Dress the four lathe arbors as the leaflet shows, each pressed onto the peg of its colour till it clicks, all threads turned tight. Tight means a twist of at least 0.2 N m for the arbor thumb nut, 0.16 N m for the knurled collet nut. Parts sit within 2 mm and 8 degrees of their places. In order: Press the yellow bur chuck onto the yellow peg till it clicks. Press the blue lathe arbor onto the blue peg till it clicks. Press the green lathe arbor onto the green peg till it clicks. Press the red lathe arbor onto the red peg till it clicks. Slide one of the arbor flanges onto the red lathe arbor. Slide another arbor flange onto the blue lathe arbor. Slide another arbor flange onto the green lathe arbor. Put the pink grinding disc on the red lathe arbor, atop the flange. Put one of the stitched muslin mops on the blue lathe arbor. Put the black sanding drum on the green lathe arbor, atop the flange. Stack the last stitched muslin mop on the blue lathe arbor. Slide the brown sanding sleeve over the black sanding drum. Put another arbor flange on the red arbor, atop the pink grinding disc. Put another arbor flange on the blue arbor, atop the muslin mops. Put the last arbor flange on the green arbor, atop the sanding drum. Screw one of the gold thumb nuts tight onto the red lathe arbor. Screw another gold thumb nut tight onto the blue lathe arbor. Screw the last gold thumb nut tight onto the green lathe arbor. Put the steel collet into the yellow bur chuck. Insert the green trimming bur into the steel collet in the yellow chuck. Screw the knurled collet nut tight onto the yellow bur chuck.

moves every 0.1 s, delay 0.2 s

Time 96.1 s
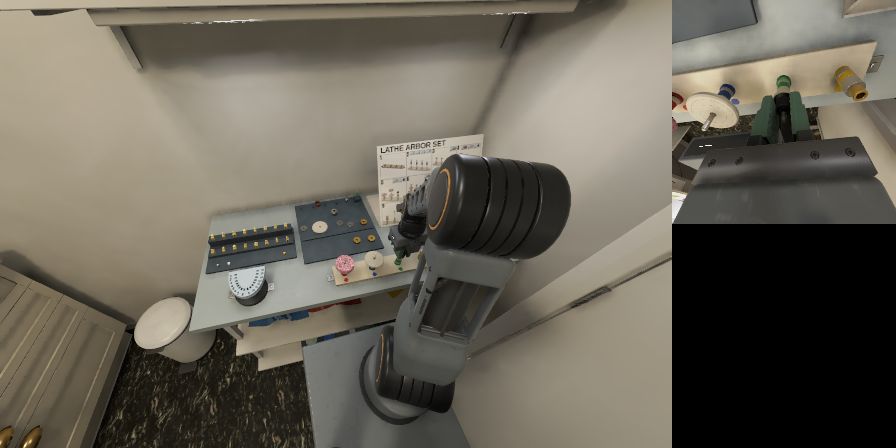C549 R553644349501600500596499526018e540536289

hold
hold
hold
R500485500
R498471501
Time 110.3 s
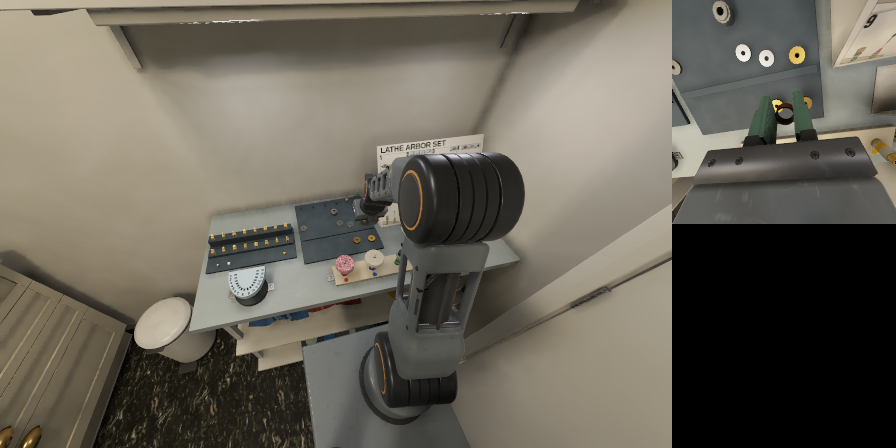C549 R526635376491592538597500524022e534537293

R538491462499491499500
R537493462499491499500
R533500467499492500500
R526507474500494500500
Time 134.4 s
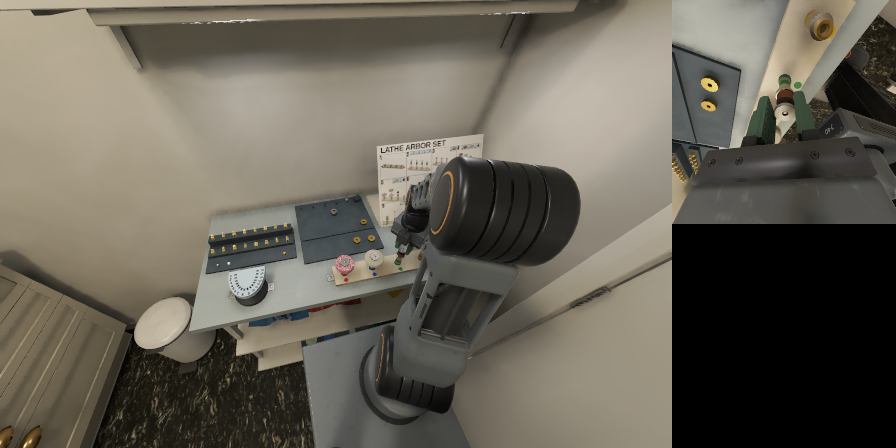C549 R554639350500600500574500433025e540536287

hold
R500505500
R500510500500500500510
R500508500500500500509
R500503500
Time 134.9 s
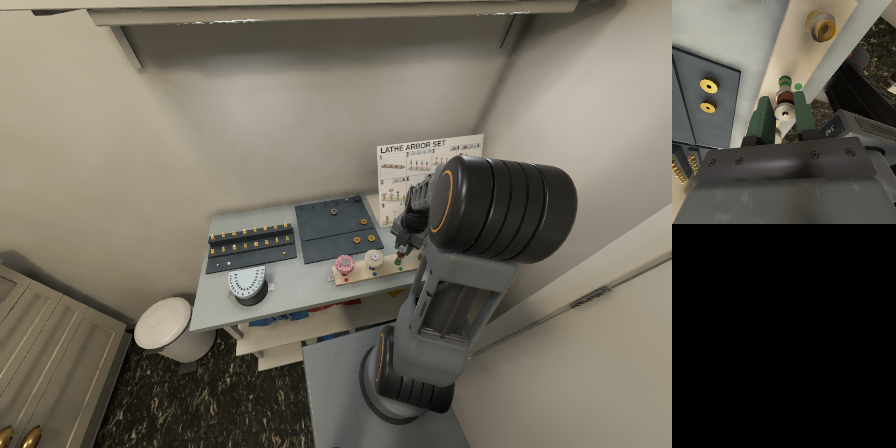C549 R554641351500600500574500433025e540536288

hold
hold
hold
hold
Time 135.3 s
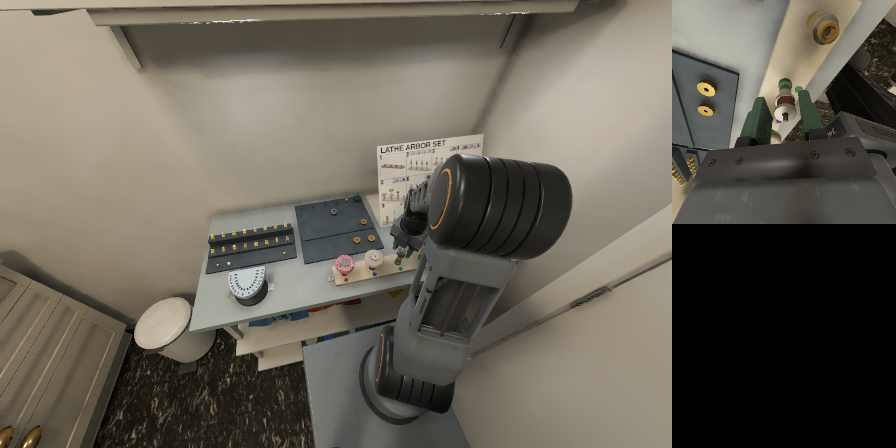C549 R554642350500600500574500433035e541536289

hold
R499485501500499500500
R496471502500497500500
R488474506500491500500
R481489511500484500500
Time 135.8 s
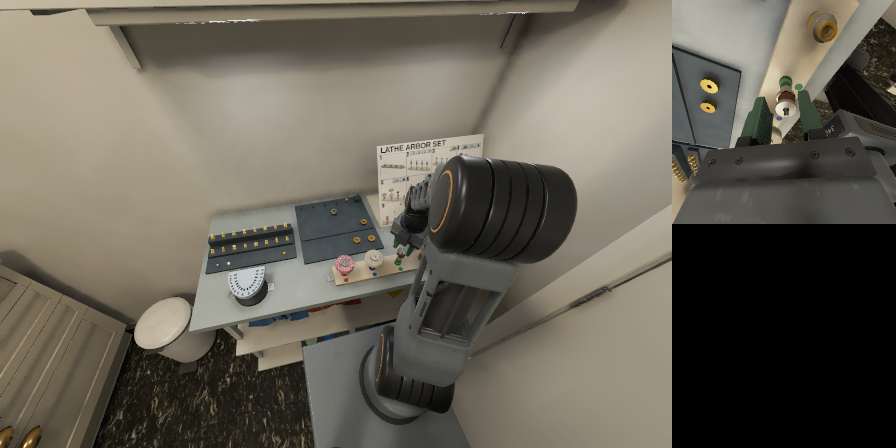C549 R554638351500600500575500434034e540536288

R478502515500481500500
R477509514499481500500
R477513514500481500500
R476514515500481500500
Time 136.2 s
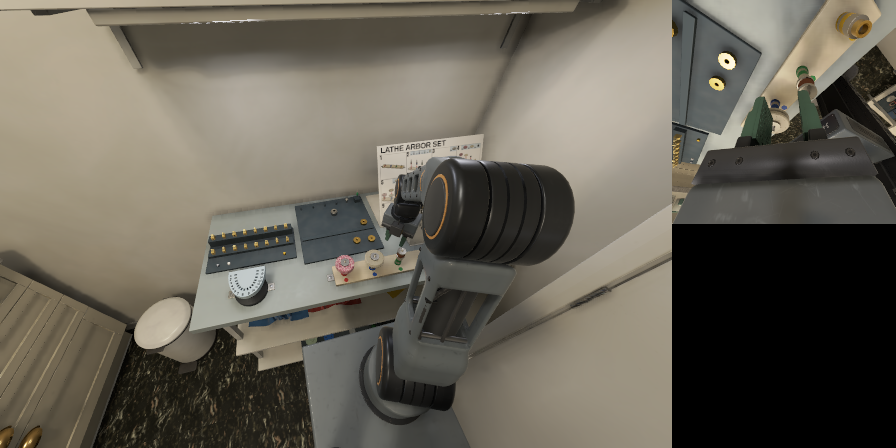C549 R546634355501600500588499452034e538535286

R477514514500481500500
R477514514500480500500
R477514514500480501500
R477514514500481501500
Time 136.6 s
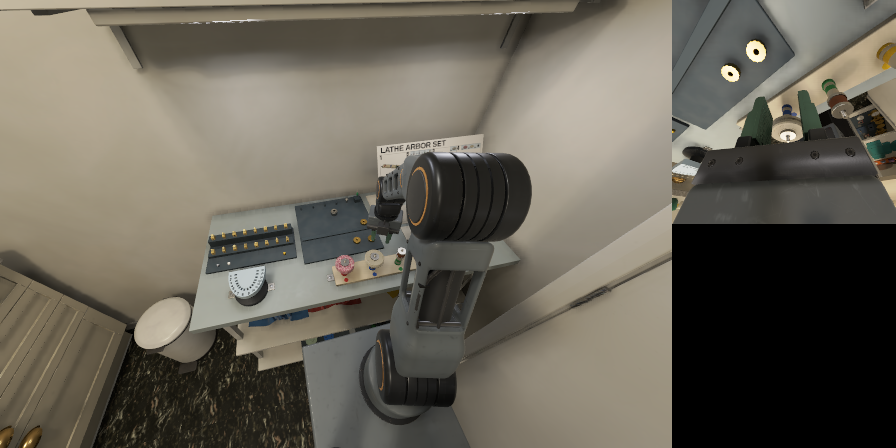C549 R537640360501600500597499476034e536538294

R477515514501481500500
R477515514501481500500
R479514513500483500500
R482514510500486500500
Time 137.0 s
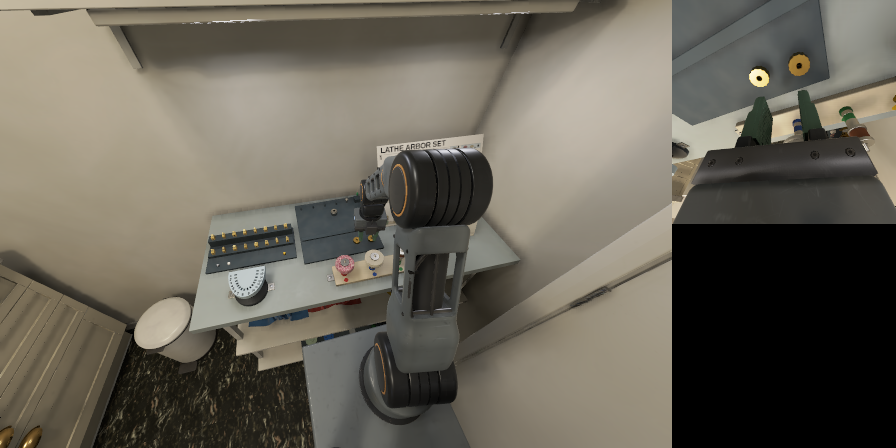C549 R527646366501600500600499505034e533541302

R489510506500491501500
R496505503500496501500
hold
R500500500
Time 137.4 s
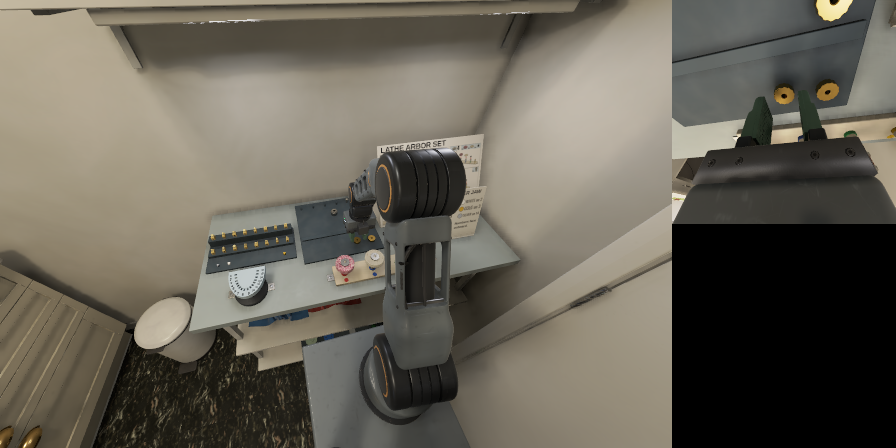C549 R520652371501600500597500526034e529545309

hold
hold
R500508500
R500515500
R500517500
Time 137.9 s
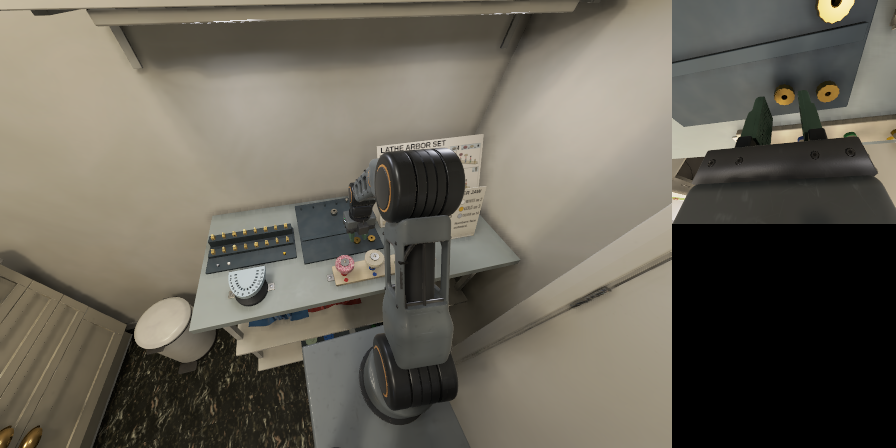C549 R519652371500600500597500526034e529545309

R500513500
hold
R500502500
hold
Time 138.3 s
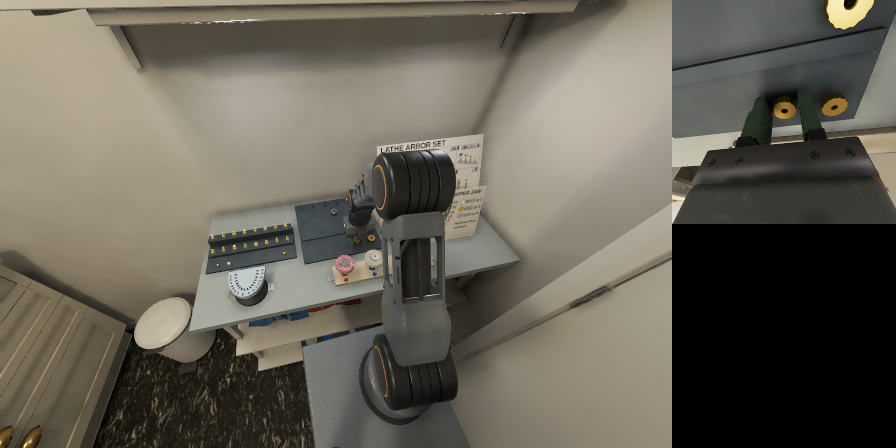C549 R519658371500600500597500526034e529548313

R500500500500500500466
hold
hold
hold
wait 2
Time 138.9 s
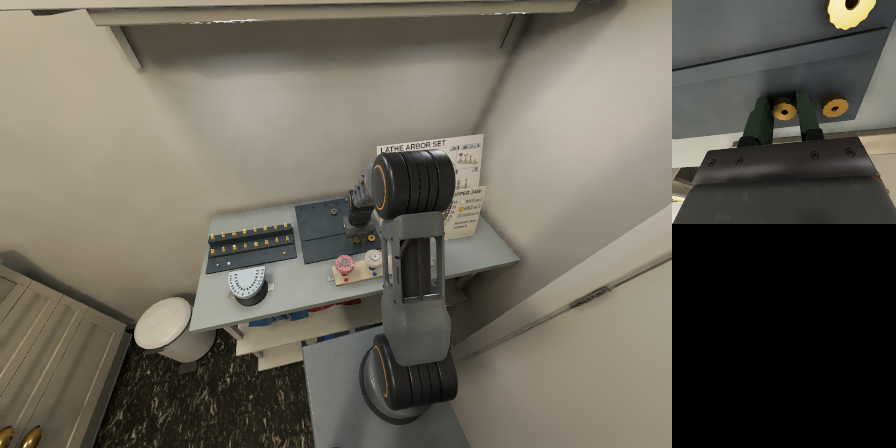C549 R519658371500600500597500526027e529548313

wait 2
R499488497500497500500
R498476494500494500500
R496473489501489500500
R494477486500485500500
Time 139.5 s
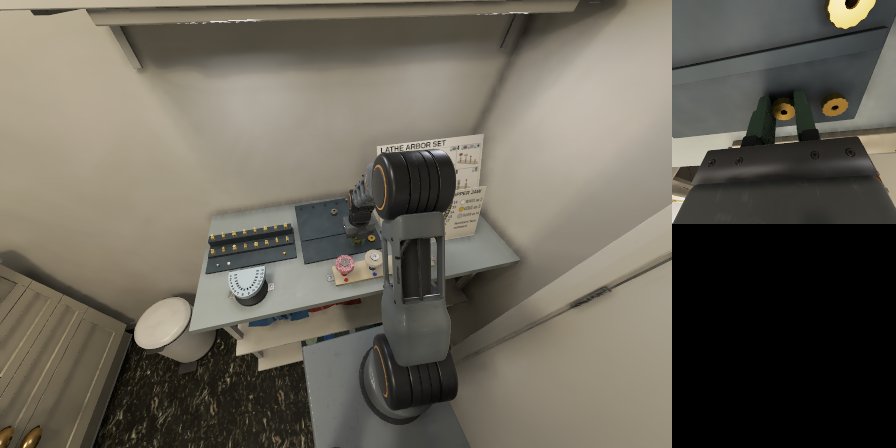C549 R519657370500600500596500527026e529547311

R494481484499482500500
R494484483500482500500
R494487483500482500500
R494488483500483500500
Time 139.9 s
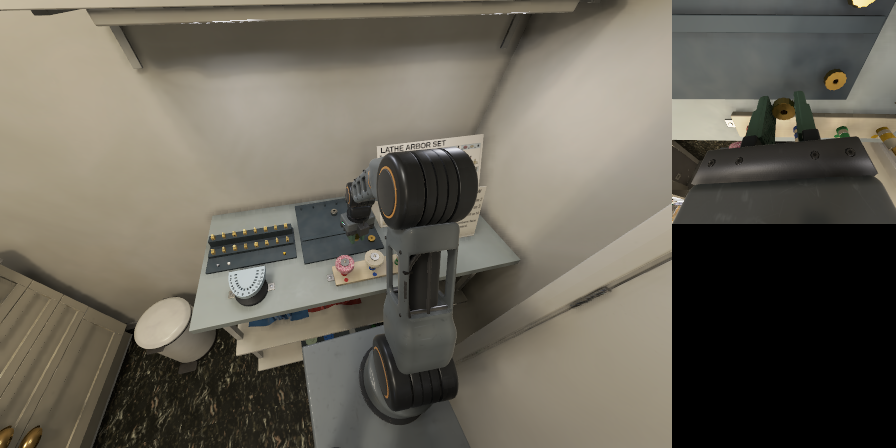C549 R517647365500600500589500547026e529542302

R494489484500483500500
R494490484500483500500
R493490484499482500500
R494491483499482500500
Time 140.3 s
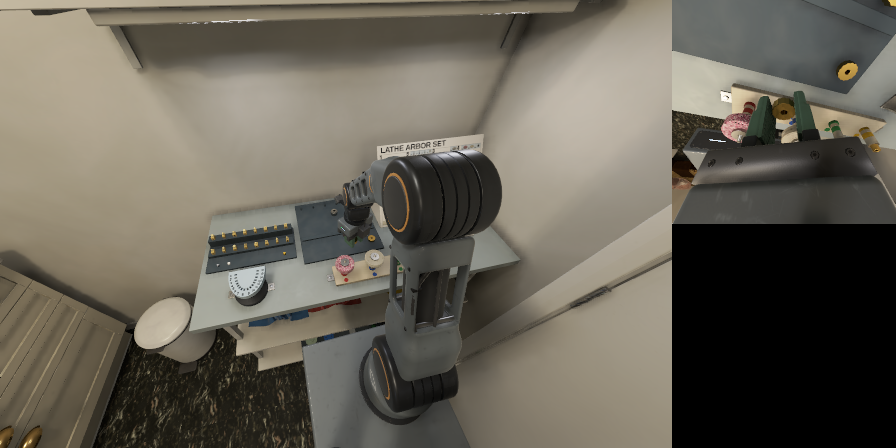C549 R515641358500600501574499568026e529538294

R494491483500483500500
R494492483500483500500
R494492484500482500500
R494493484500482500500
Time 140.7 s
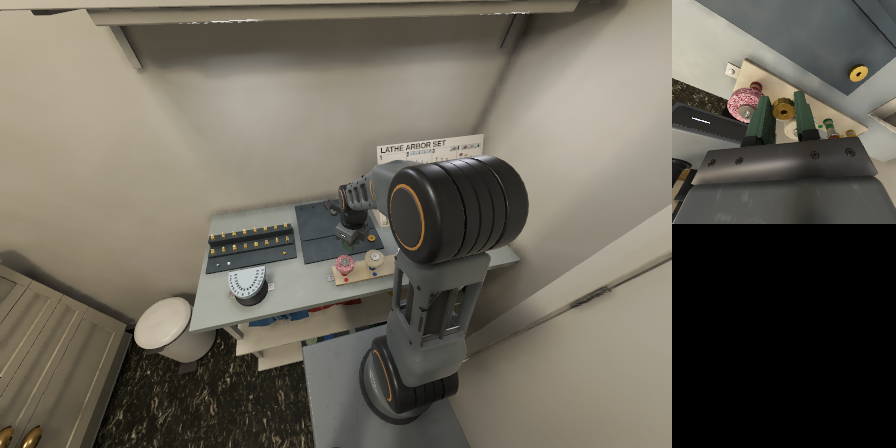C549 R512637350500600500553500585026e530535286

R494494483500483500500
R494495484500483500500
R494499485499484500500
R495502488499487500500
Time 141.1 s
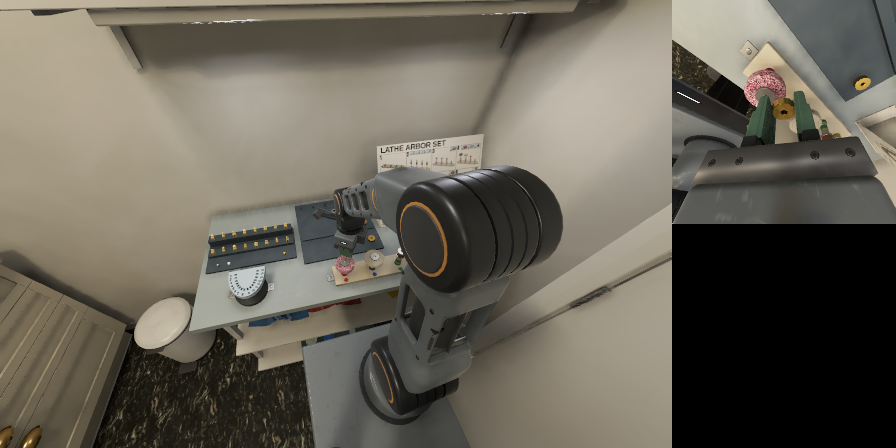C549 R510635344500600501533499595026e531534279

R497504493500492500500
R499504497
hold
hold
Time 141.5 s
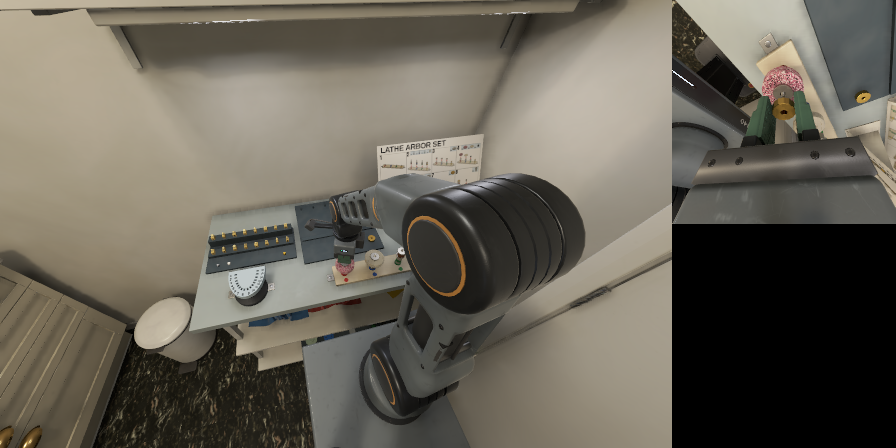C549 R508635338501600500511500599026e532533276

hold
R501504501
R501508501
R501510500
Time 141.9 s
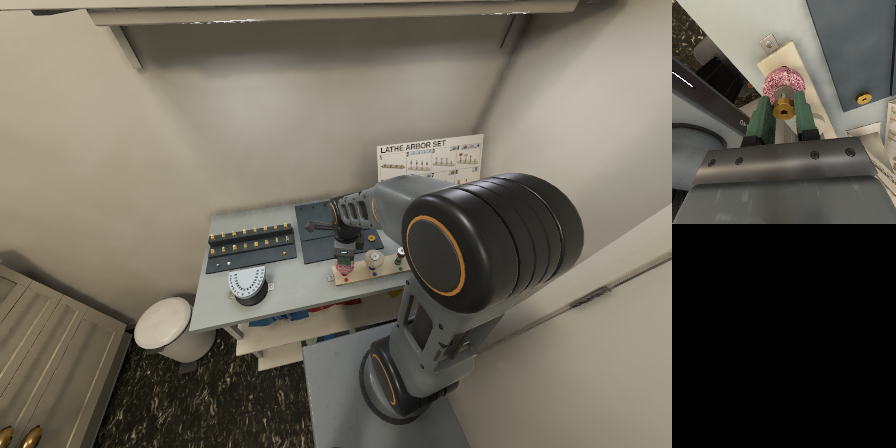C549 R508636338500600500511500599026e532533276

R501509500
hold
R500502500
hold
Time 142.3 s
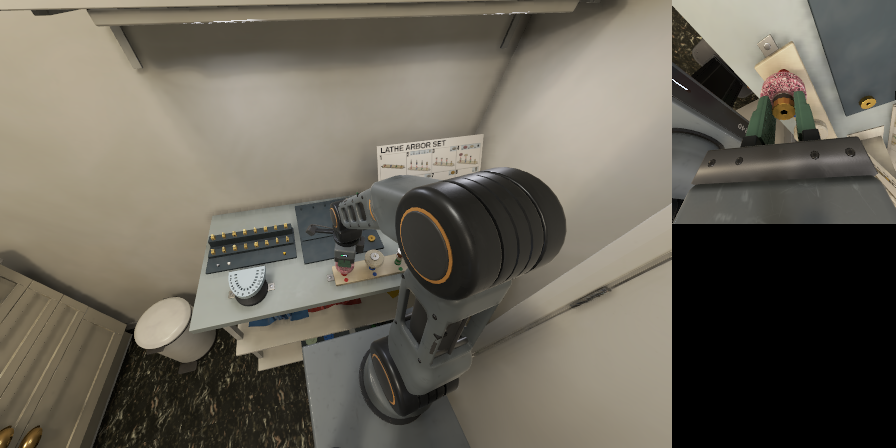C549 R508639338500600500511500599026e531534279

hold
R500502500500522500500
R500502500500544500500
R501502500500554500500
R501502500500555500500
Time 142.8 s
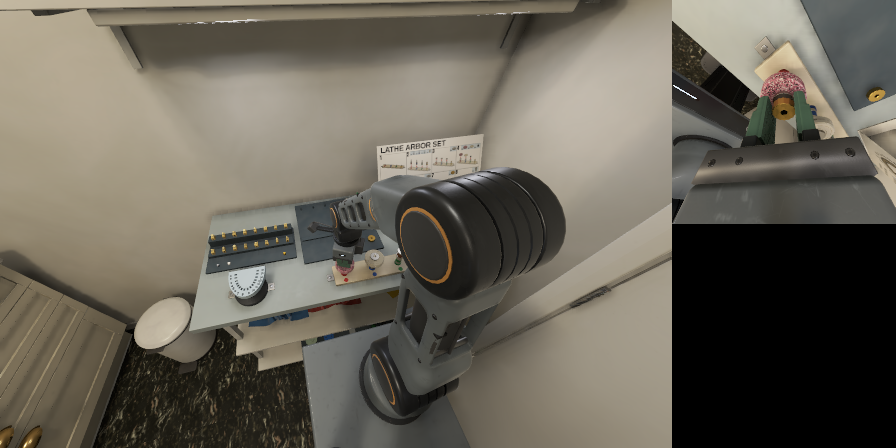C549 R508639338501600500531500595026e531534279

R501502500500556500500
R501502500500555500500
R501502500500555500500
R501502500500555500500
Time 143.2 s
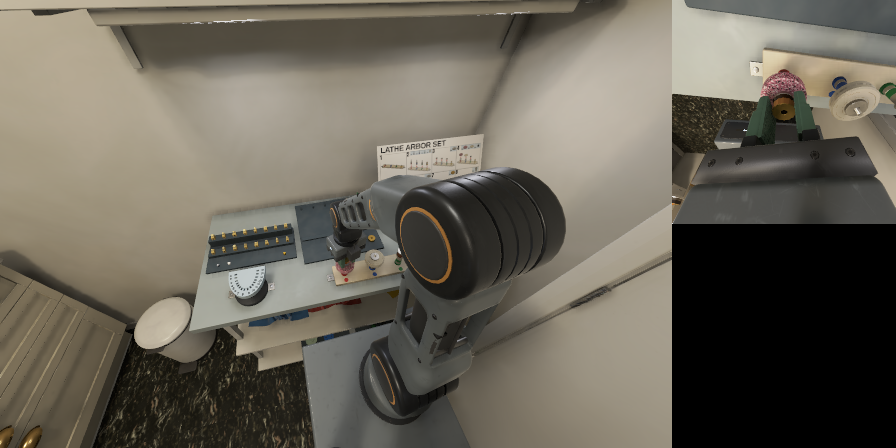C549 R508639338500600500590500543026e531534279

R501502500500555500500
R501502500500555500500
R501501499500555500500
R501501499500555500500
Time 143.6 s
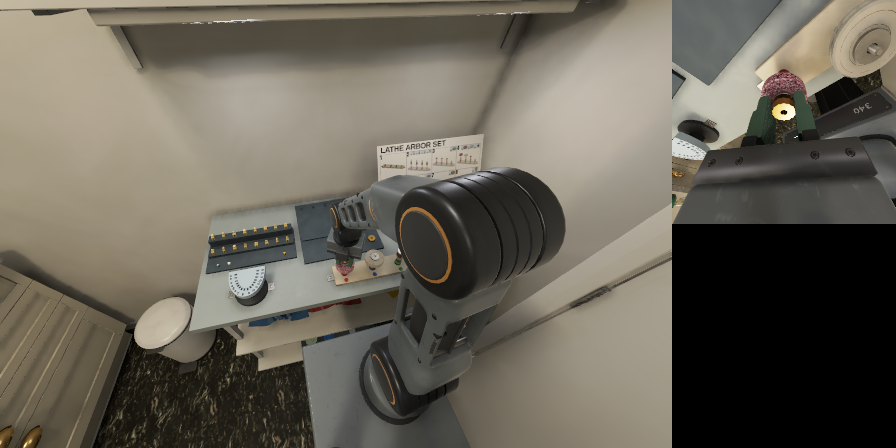C549 R508639338500600500594500466026e531534279

R501501499500555500500
R501501499500555500500
R501501499500555500500
R501501499500555500500
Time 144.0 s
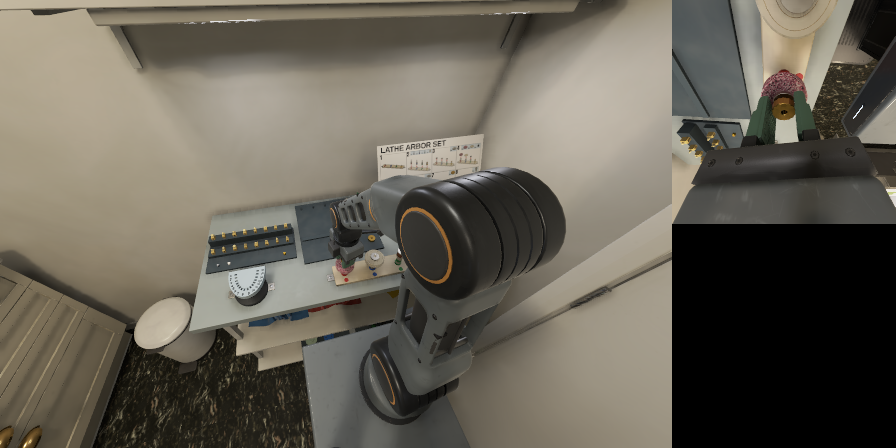C549 R508639338501600500541500409026e531534279

R501501499500556500500
R500501499500556500500
R500501499500555500500
R500501499500551500510
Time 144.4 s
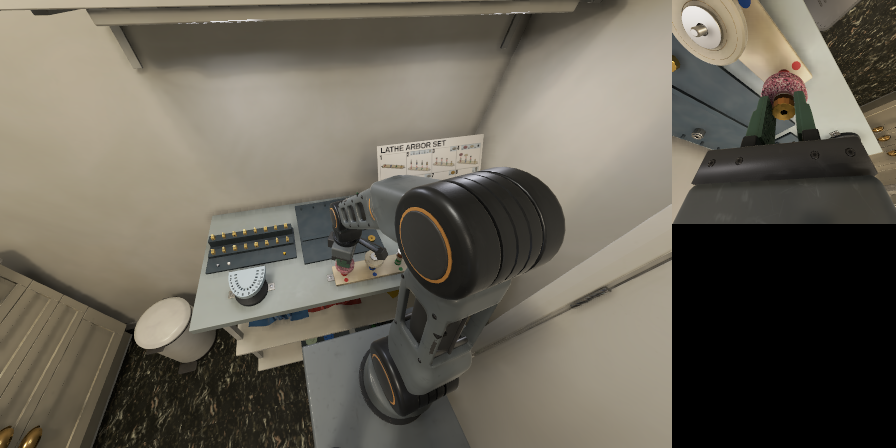C549 R508639338500600500462500408026e531534279

R500501499500533500508
R500501499500513500500
hold
hold
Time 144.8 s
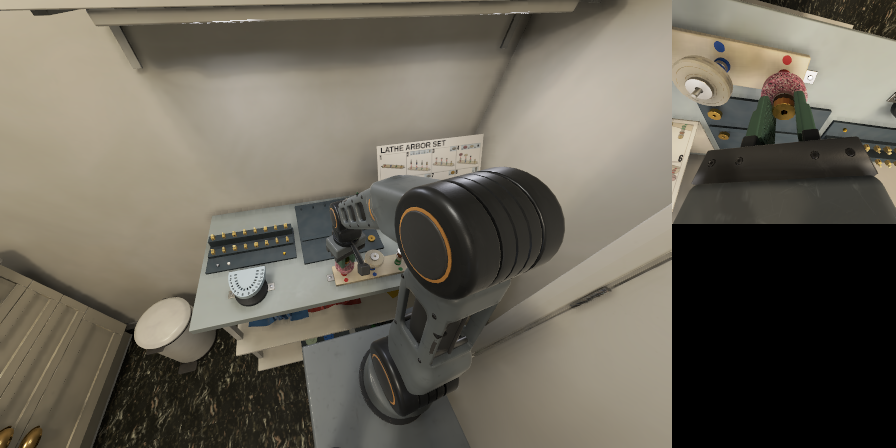C549 R508640338500600500417500444026e531534279

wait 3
R501501500
R501501500500496500500
R500501500500477500500
R500500500500456500500
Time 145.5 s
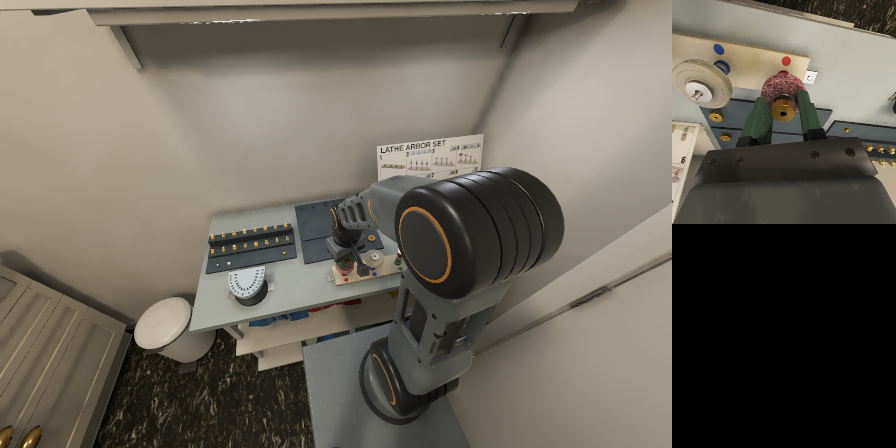C549 R508640338500600500417500444034e531534279

R500500500500446500500
R500500500500444500500
R500500500500443500500
R500500500500443500500
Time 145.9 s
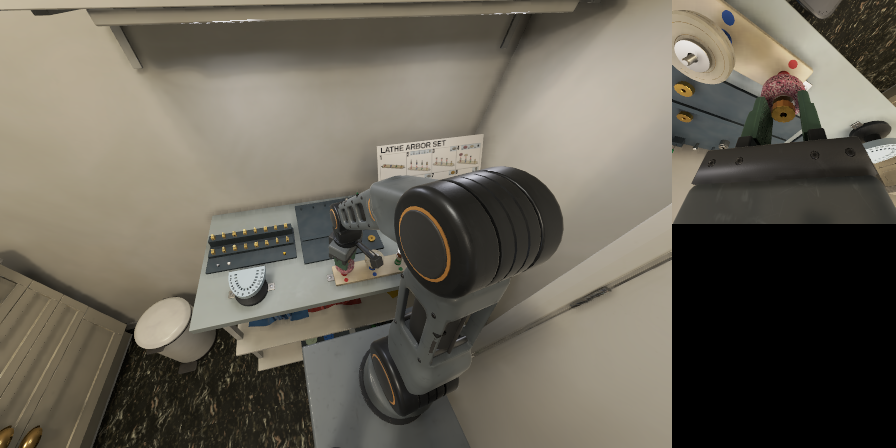C549 R508640338500600500457500410034e531534279

R500500500500444500500
R500500500500443500500
R500500500500443500500
R500500500500443500500
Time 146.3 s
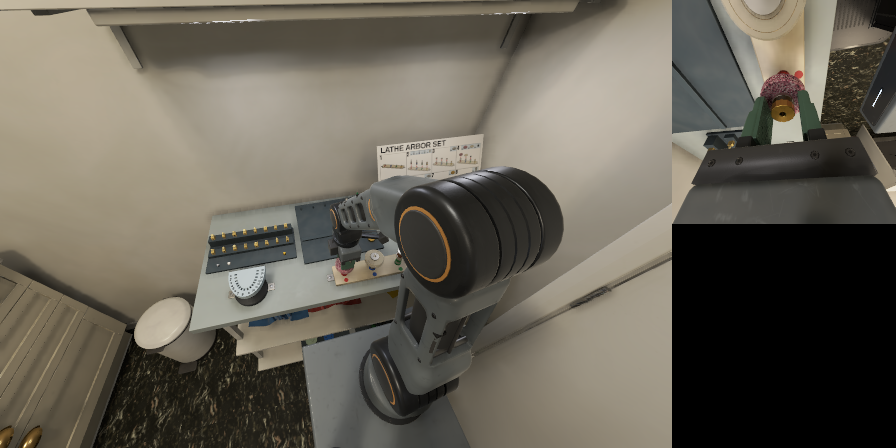C549 R508640338500600500528500404034e531534279

R500500500500444500500
R500500500500443500500
R501500500500443499500
R501500500500444499500
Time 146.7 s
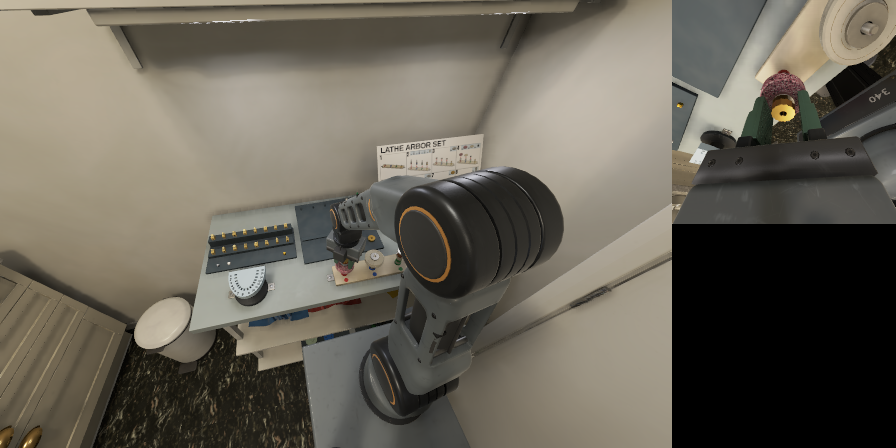C549 R508640338500600500594500466034e531534279

R500499500500443500500
R500499500500443500500
R500500500500444500500
R500500500500444500500
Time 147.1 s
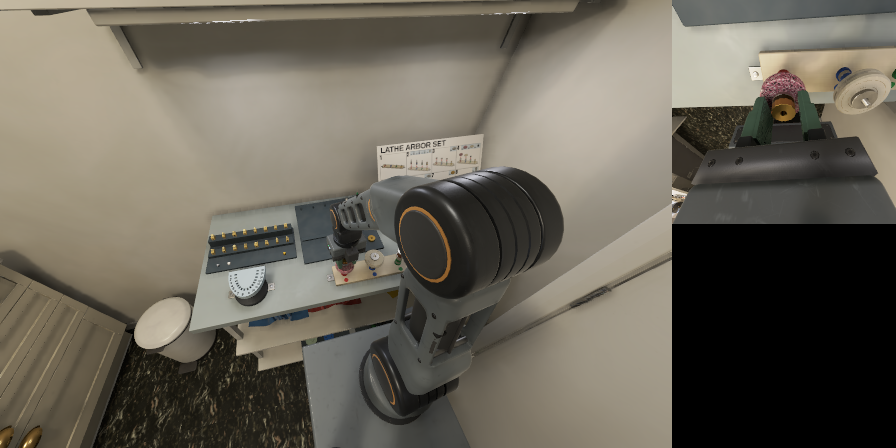C549 R508640338501600500588499548034e531534279

R500500501500443500500
R500500500500443500500
R500500500500443499500
R500500500500443499500
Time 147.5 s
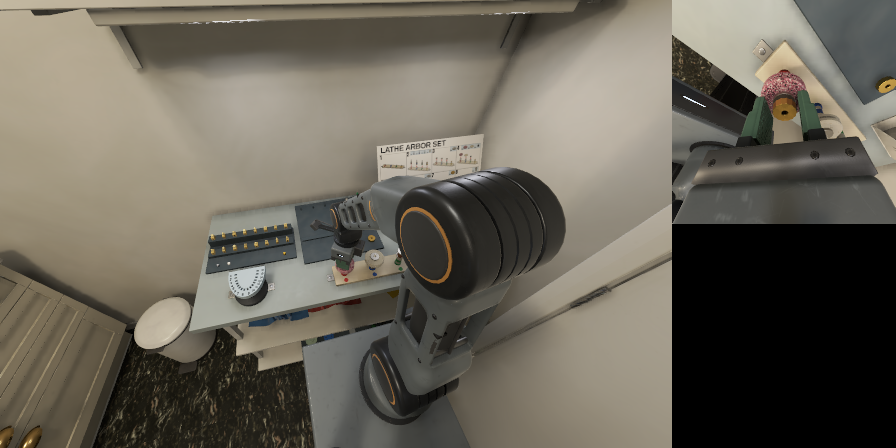C549 R508640338500600500524500597034e531534279

R500500500500444500500
R500500500500444500500
R500500500500444500500
R500500500500443500500
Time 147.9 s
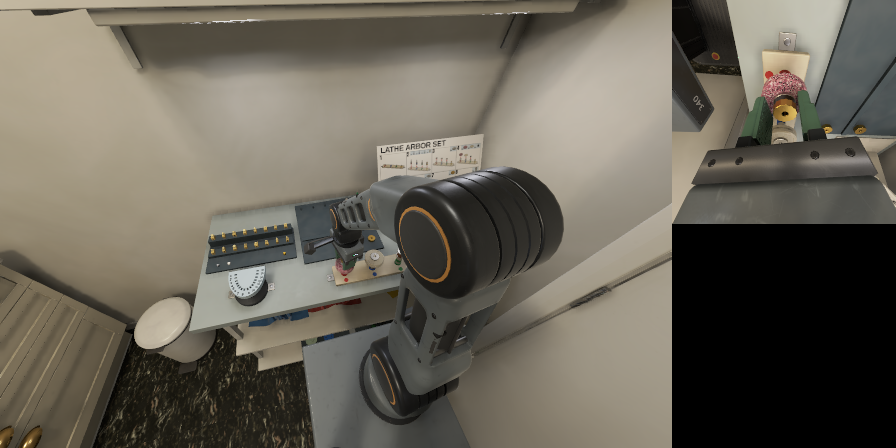C549 R508640338501600500452500588034e531534279

R500500500500443500500
R500499500500447500500
R500499500500467500500
R500500500500488500500
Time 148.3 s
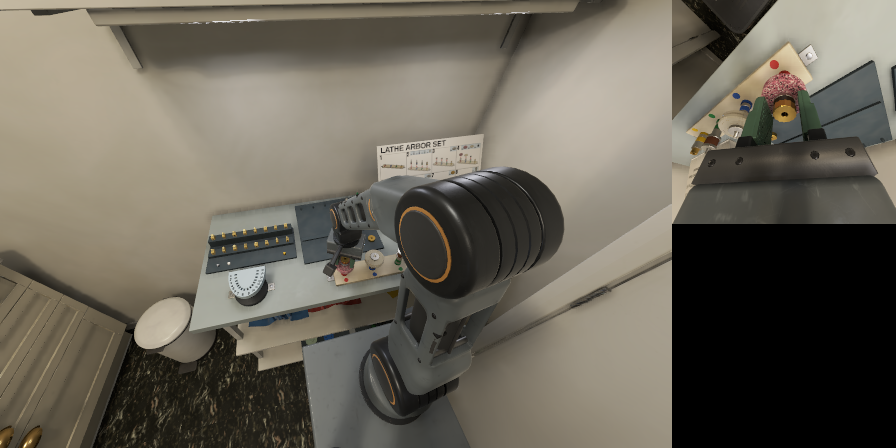C549 R508640338501600500401501513034e531534279

R500500500500498500500
R500500500500500500466
hold
hold
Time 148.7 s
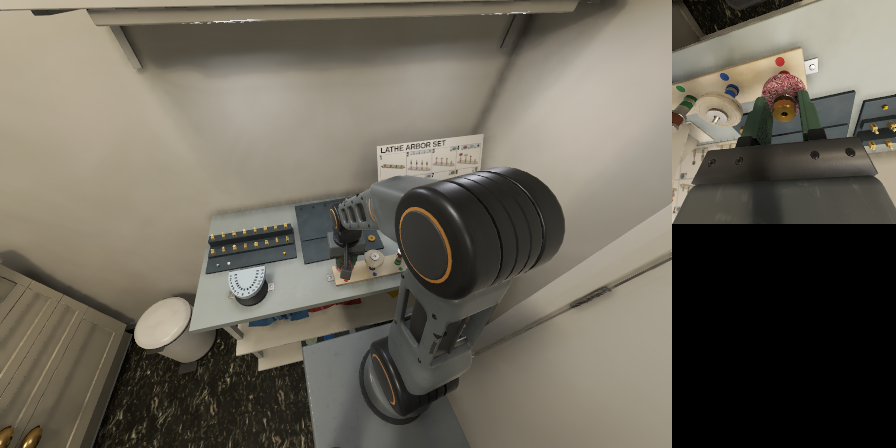C549 R508640338501600500401501483034e531534279

hold
hold
hold
R500500500500504500500
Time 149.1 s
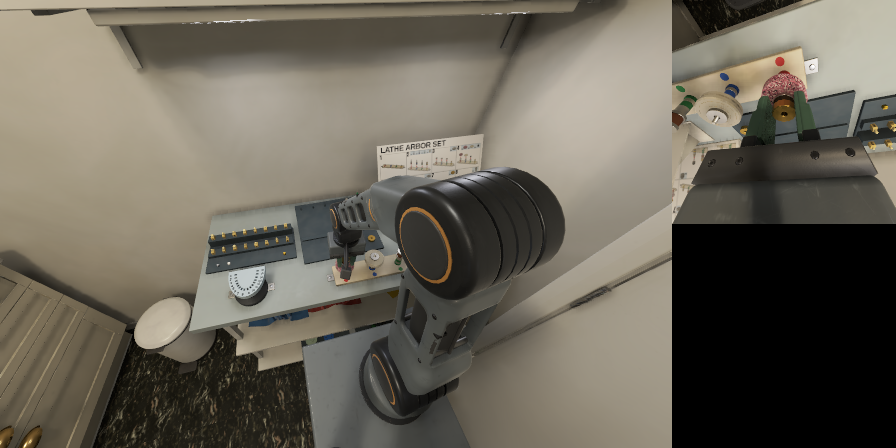C549 R508640338501600500401501484026e531534279

R500500500500523500500
R500500500500544500500
R500500500500555500500
R501500500500556500500
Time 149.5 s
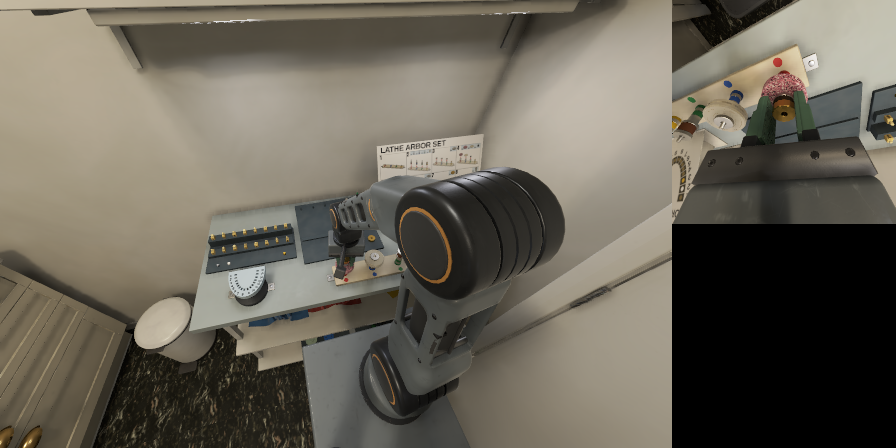C549 R508640338501600500400501497025e531534279

R501500500500557500500
R501500500500557500500
R501500500500556500500
R501500500500556500500
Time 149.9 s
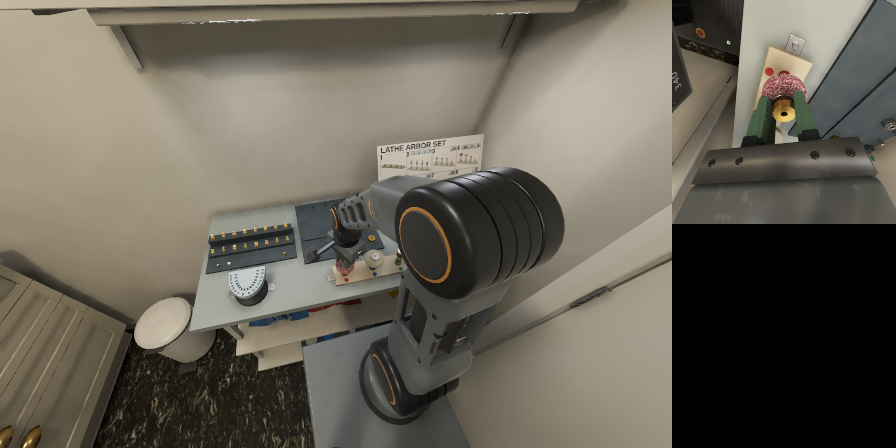C549 R508640338501600500438500578025e531534279

R501500500500557500500
R502500499500557500500
R502500499500557500500
R502500499500557500500
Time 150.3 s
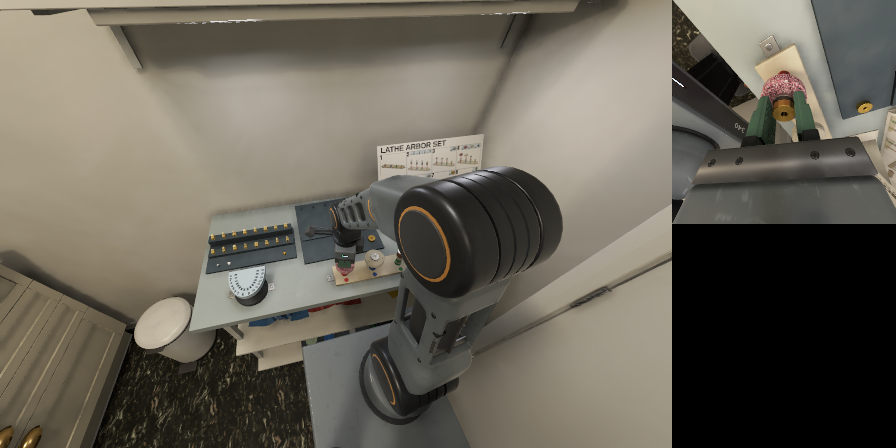C549 R508640338501600500516500599025e531534279

R501500499500557500500
R501501498500557500500
R501501498500557500500
R501501498500557500500
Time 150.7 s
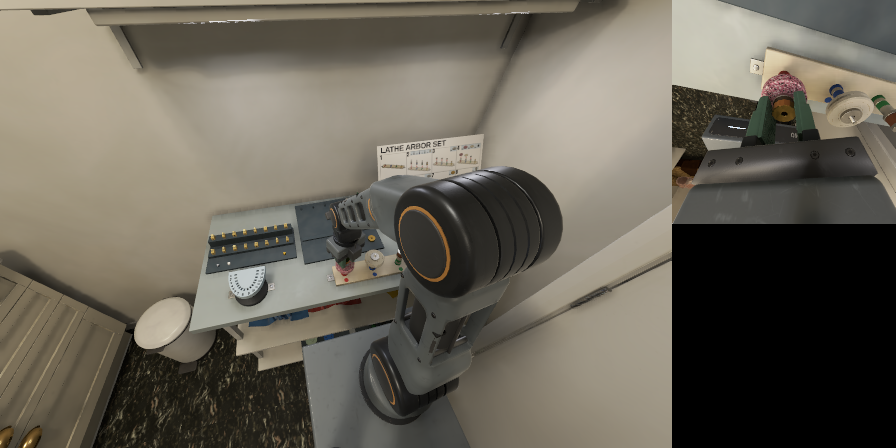C549 R508640338500600500578500563025e531534279

R501501498500556500500
R501501498499556500500
R500501498499557500500
R500501498500557500500
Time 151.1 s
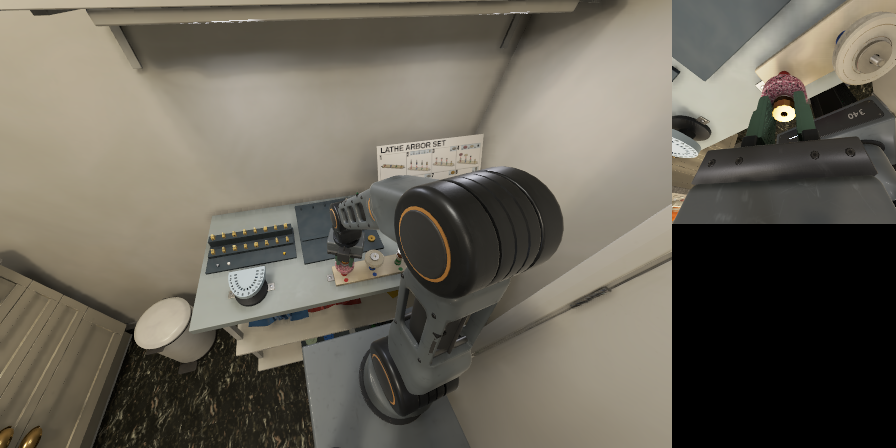C549 R508640338501600501599500484025e531534279

R500501498500557500500
R500501498500557500500
R499501499500556500500
R499501499500557501500
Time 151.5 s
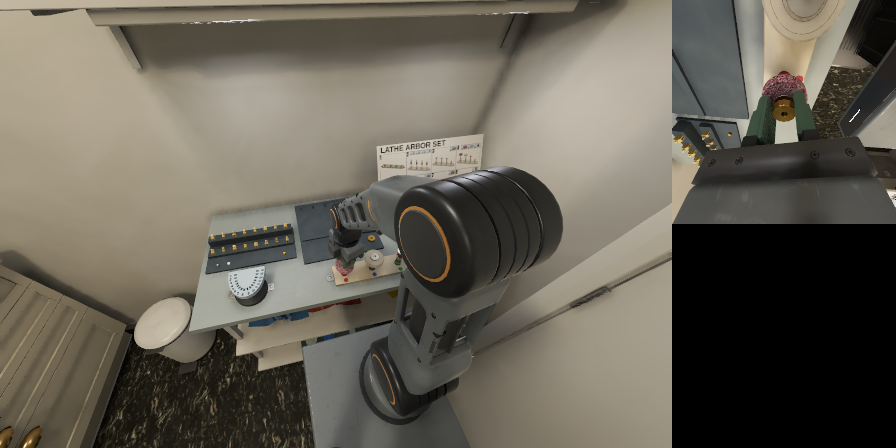C549 R508640338501600500545500411025e531534279

R499501499500557501500
R499501499500556500500
R500501500500557500500
R500501500500553500510
